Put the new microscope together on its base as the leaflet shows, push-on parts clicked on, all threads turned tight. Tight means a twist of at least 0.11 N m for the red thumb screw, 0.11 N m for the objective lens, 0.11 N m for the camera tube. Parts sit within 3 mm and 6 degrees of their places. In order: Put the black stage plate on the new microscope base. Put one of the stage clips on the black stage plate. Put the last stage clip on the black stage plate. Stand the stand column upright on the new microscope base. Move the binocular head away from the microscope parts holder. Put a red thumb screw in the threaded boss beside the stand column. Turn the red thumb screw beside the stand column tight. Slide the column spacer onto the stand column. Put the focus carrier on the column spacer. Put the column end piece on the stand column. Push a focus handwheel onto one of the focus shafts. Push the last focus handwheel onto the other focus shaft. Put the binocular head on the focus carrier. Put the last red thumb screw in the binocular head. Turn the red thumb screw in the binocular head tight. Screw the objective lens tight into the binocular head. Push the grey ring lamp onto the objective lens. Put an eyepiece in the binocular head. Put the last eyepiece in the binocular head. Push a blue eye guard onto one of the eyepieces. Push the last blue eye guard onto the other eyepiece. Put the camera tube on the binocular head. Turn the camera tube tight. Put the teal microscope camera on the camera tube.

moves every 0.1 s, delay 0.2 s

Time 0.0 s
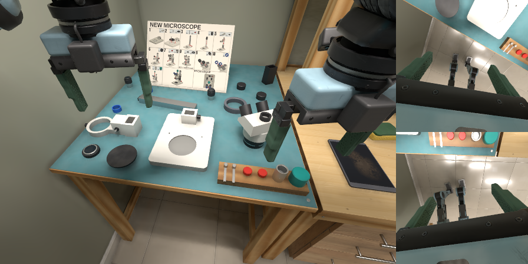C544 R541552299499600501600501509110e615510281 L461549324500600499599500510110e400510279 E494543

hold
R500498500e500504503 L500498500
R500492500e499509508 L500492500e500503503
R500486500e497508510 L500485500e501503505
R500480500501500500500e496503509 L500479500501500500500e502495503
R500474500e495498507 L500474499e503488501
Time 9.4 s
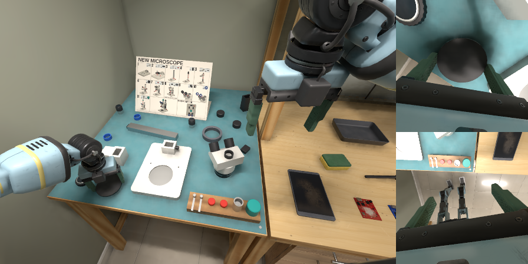C544 R539558319499600501600501509110e606538302 L413657345499600500593500536092e386570280 E494543

L501490500
L504481501
L515481503
L527486506
L539490509
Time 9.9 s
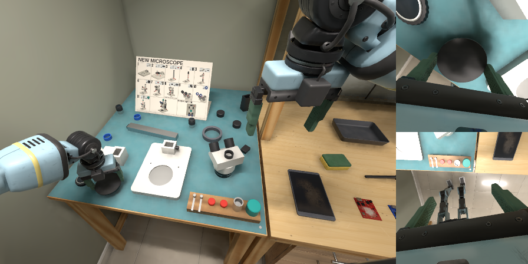C544 R539558319499600501600501509110e606537302 L414652346499600501593500536092e385567281 E494543

L547491512501500500500
L551492512
L552494511501501500500
L552496511
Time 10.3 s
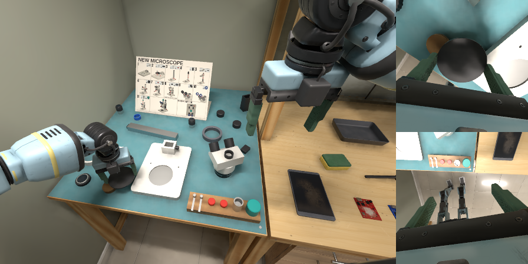C544 R539558319499600501600500509110e606538302 L432647350499600501593500535092e396567288 E494543

L550498510501500501500
L543500509
L533504507
L519511504
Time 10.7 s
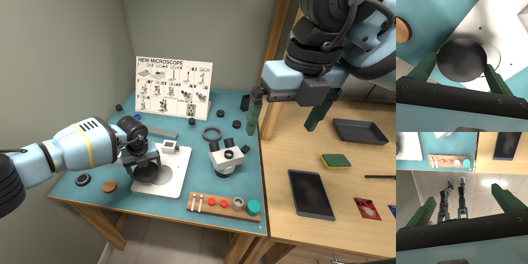C544 R539558319499600501600500509110e606538302 L455646354499600502594501535092e412568295 E494543

L508515501
L502511500
hold
hold
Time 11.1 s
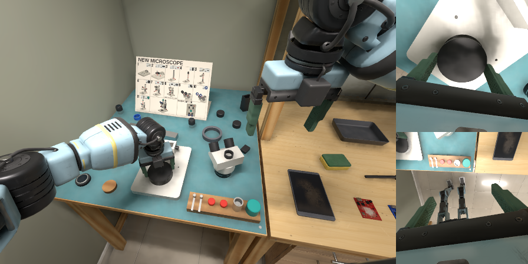C544 R539558319499600501600501509110e606538302 L462651356498600502594501535092e418571296 E494543

hold
L499506501
L499512501500501500500
L500513500
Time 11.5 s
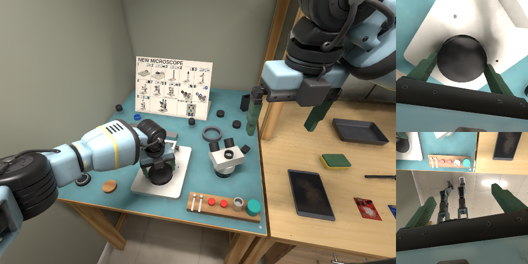C544 R539558319499600501600501509110e606538302 L462652356499600502594501535092e419572296 E494543

L500510500
L500506500
hold
hold
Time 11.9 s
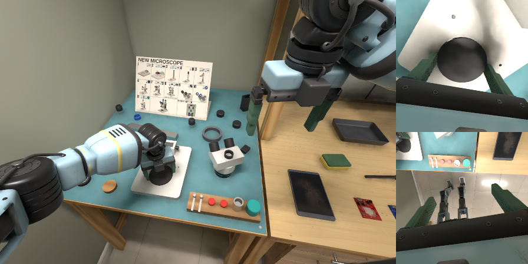C544 R539558319499600501600501509110e606538302 L462656356499600503594500534092e420574296 E494543

hold
L499504500500500500513
hold
hold
L497504499
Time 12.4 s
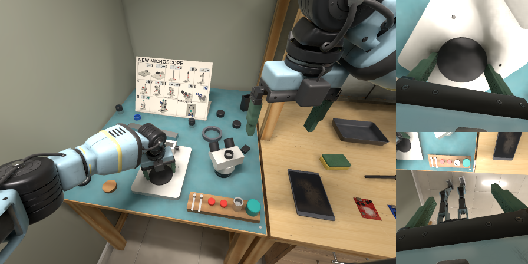C544 R539558319499600501600501509110e606538302 L462655356499600503594500534101e421574296 E494543

L498502499
L498491499
L499480499500499500500
L502474499500494499500
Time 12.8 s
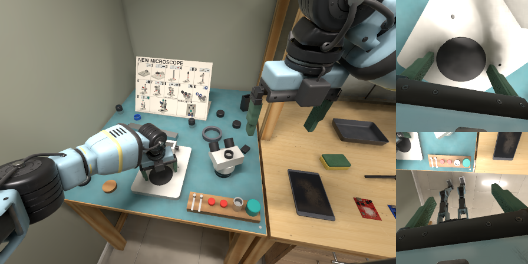C544 R539558319499600501600501509110e606538302 L462655356499600502594500534105e419573296 E494543

L504479496500487498500
L506487496500483498500
L506496497499482498500
L506500497499482497500
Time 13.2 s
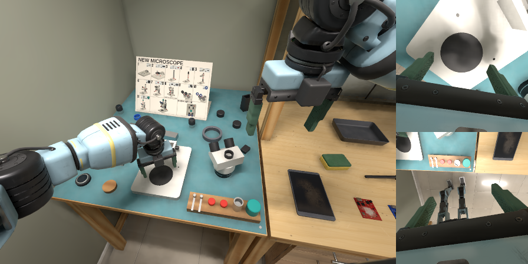C544 R539558319499600501600501509110e606538302 L463646355500600503589498546105e416569296 E494543

L506501496499482497500
L505500496499482498500
L506500496499483498500
L506500497499482498500
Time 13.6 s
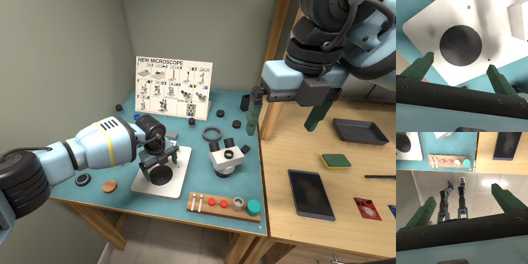C544 R539558319499600501600501509110e606538302 L465645353503600502573496569105e415570296 E494543

L505500497498482498500
L505500496498483497500
L506500496499483498500
L506500496499482498500
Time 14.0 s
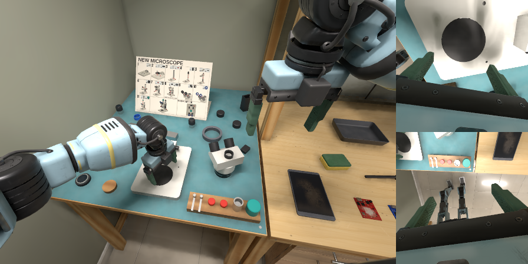C544 R539558319499600501600501509110e606538302 L468645352506600501551496586105e415571295 E494543

L506500497498482498500
L504501497498483498500
L505500497498483498500
L505500496498483498500
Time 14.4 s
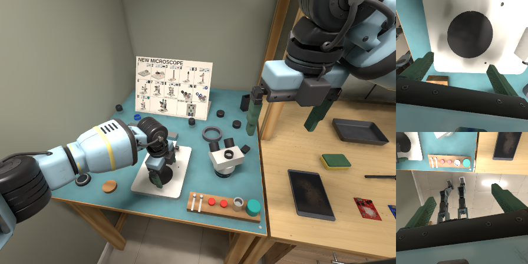C544 R539558319499600501600501509110e606538302 L470645350509600500526497596105e415572295 E494543

L506500496497482498500
L505500497497482498500
L505500497498483498500
L505500496498483498500
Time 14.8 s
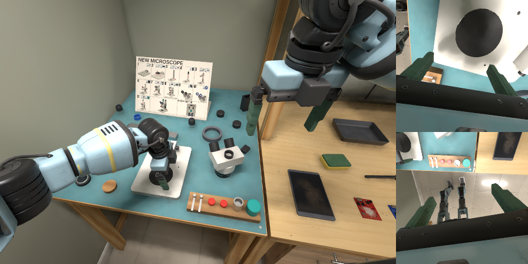C544 R539558319499600501600501509110e606538302 L473645349512599499499501600105e415574294 E494543

L506500496497482498500
L506500497497482498500
L506500497497483498500
L505500496497483498500
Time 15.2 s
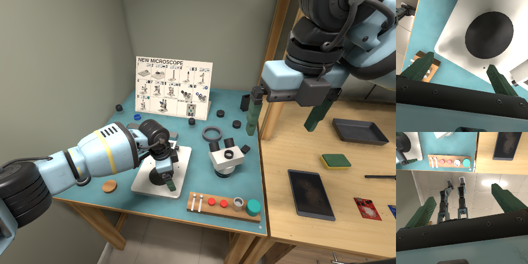C544 R539558319499600501600501509110e606538302 L475645347515599499473505596105e414575294 E494543

L505500496496483498500
L505500497496483499500
L506500497496482499500
L506500496497483498500
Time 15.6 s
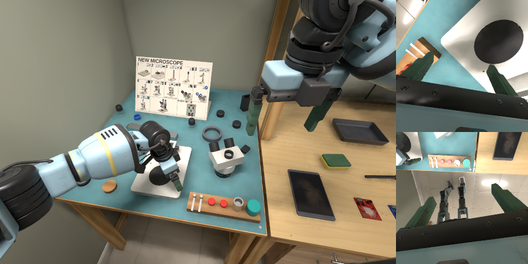C544 R539558319499600501600501509110e606538302 L478645346518598498449511585105e415577293 E494543

L505500496497483498500
L505500497496483499500
L505500497495483499500
L506500496496483498500
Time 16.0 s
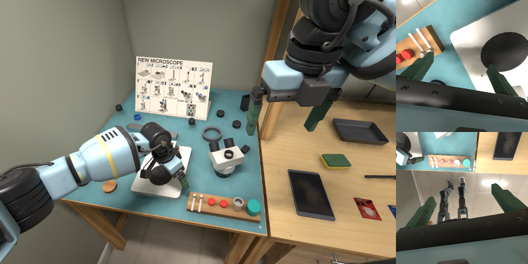C544 R539558319499600501600501509110e606538302 L480645344521598498426517565105e415578292 E494543

L505500496496483498500
L505499497496483499500
L506499497495483499500
L506500496495483498500
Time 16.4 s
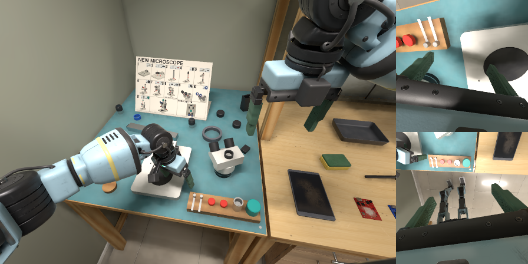C544 R539558319499600501600501509110e606538302 L482645343523597497414522546105e415580292 E494543

L505501496495483498500
L505500497495483499500
L506499497495483499500
L506500496495483499500e499501500
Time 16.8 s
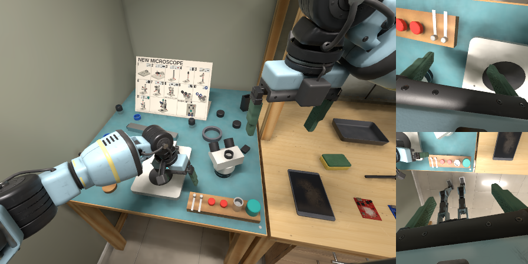C544 R539558319499600501600501509110e606538302 L485645341526596496406526520105e415581291 E494543

L505501496495483499500
L505500497495483499500
L506499497494483498500
L506500496494483499500
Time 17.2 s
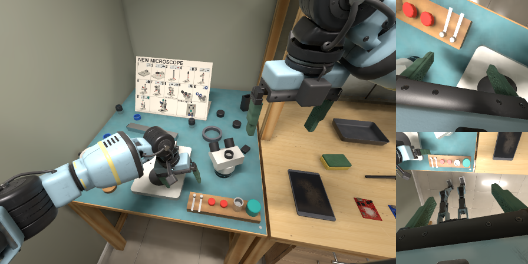C544 R539558319499600501600501509110e606537302 L487644339528596496404528493105e415582290 E494543

L505500496494483499500
L506499497494484499500
L505500497494484499500
L506500496494483499500
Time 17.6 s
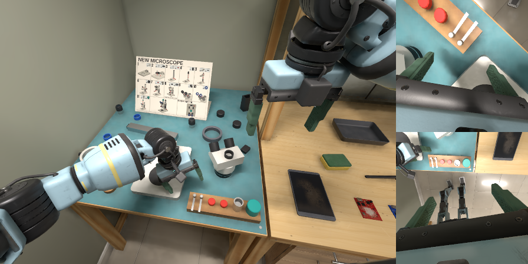C544 R539558319499600501600501509110e606537302 L489644338531595495410528466105e415584289 E494543

L506500496494483499500
L506499497494484499500
L505500497494484499500
L505500496493483499500
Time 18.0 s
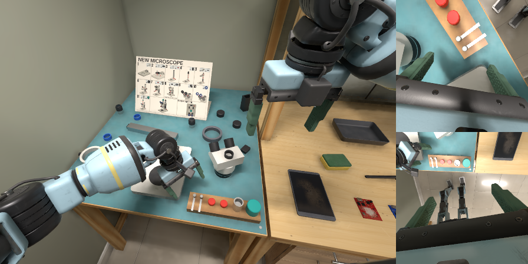C544 R539558319499600501600501509110e606537302 L492644336534594494422524442105e416586289 E494543

L505500496493483499500
L505500497493484499500
L505500497493484499500
L506500496493484499500
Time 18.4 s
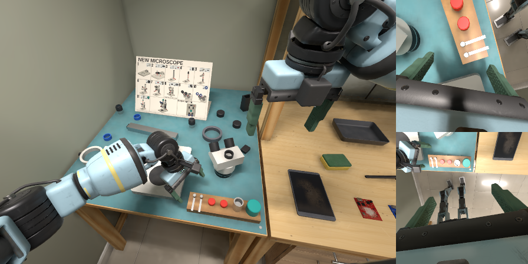C544 R539558319499600501600501509110e606537302 L494644335537593494443517420105e417588287 E494543

L506500496493483499500
L506499496492483499500
L505499497492484499500
L504500497493486500500
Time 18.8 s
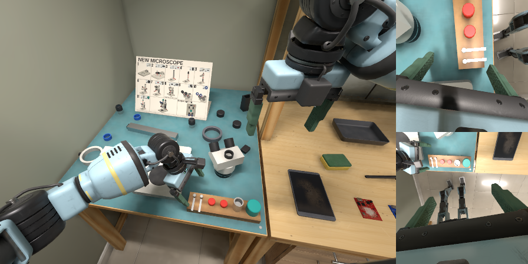C544 R539558319499600501600501509110e606537302 L497644333540592493462509408105e417590286 E494543

L504501497495488500500
L503500499497493500500
hold
hold
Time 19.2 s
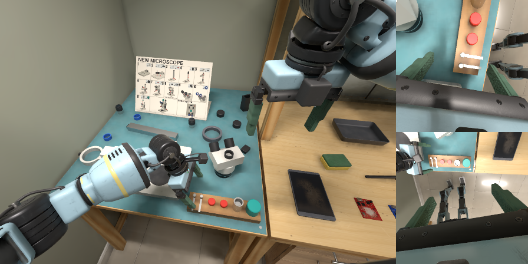C544 R539558319499600501600501509110e606537302 L499644332541591493481501402105e418591285 E494543

hold
L500500500500500500460
L500500500500500500460
L500500500500500500460
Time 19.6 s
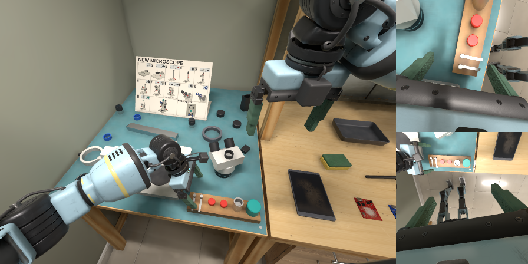C544 R539558319499600501600501509110e606537302 L499644332541591492482500402093e418591286 E494543

L500500500500500500460
L500500500500500500460
L500500500500501500466
hold
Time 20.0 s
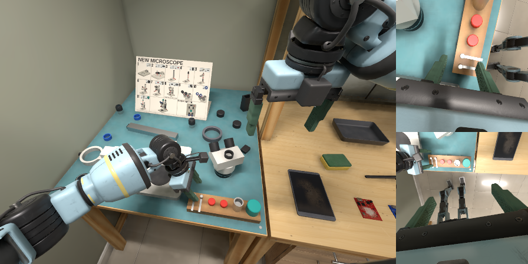C544 R539558319499600501600501509110e606537302 L499644332541591492482500402042e418591286 E494543

hold
L502503499500499500500
L505508498500497499500
L507512498
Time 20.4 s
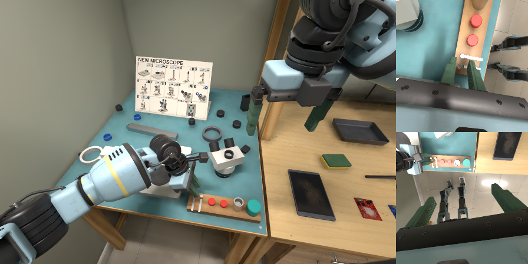C544 R539558319499600501600501509110e606537302 L499644332541591492482500402023e418591286 E494543

L508514498
L507514498
L505513499
L504508500
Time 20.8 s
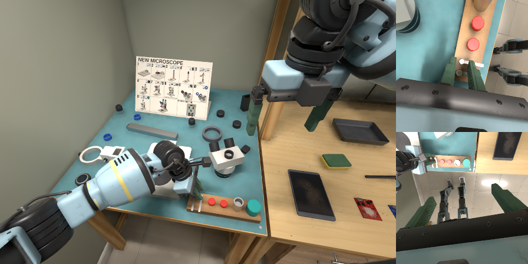C544 R539558319499600501600501509110e606537302 L502651331542590493484500401023e421593284 E494543

L502504500
hold
L500500500500499500500
hold
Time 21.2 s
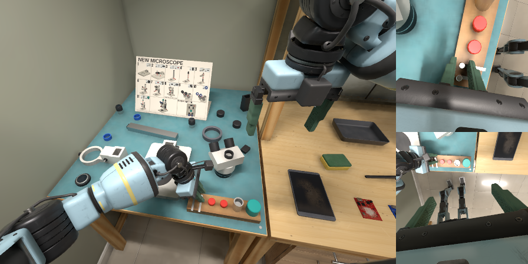C544 R539558319499600501600501509110e606537302 L503652331542590493484500401023e423594284 E494543

hold
L500500500500500500483
hold
hold
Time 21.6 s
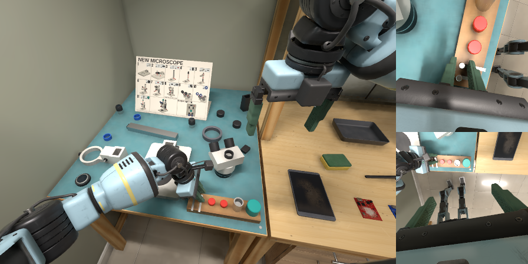C544 R539558319499600501600501509110e606537302 L503652331542590493485500401019e422594284 E494543

hold
L500494500
L500483500
L496477502500499500500
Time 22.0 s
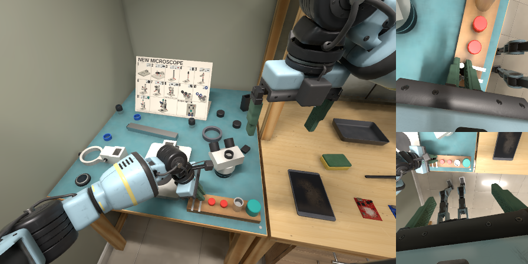C544 R539558319499600501600501509110e606537302 L503651331542590493485500401010e422594284 E494543

L490477506500497500500
L480479513500495500500
L469480521500494501500
L462483525500494501500
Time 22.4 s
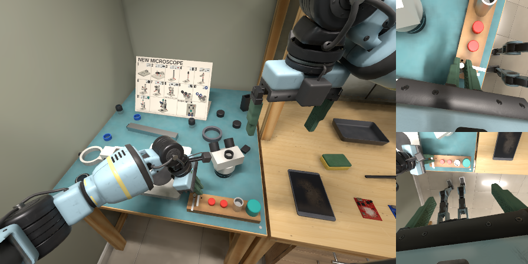C544 R539558319499600501600501509110e606537302 L498641334542591496489500401010e417590286 E494543

L457485528500495500500
L454489530500493500500
L454494530500490501500
L455499529500486501500
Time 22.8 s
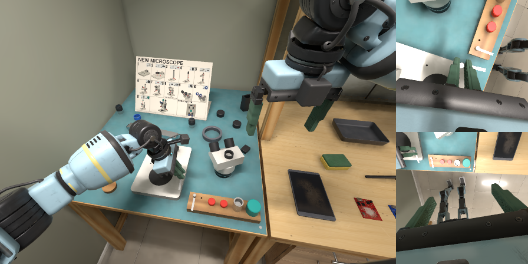C544 R539558319499600501600501509110e606537302 L480635346542591499499500400010e409585286 E494543

L457503528500483501500
L460508528500482500500
L463512529501482500500
L468515528501483500500
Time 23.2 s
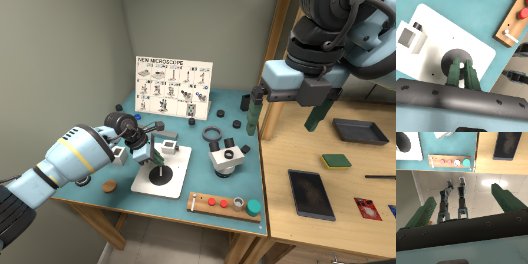C544 R539558319499600501600501509110e606537302 L460637360540591510525500403010e404583286 E494543

L476515526501487499500
L485516520500492499500
L493518511500496500500
L498514505501498501500
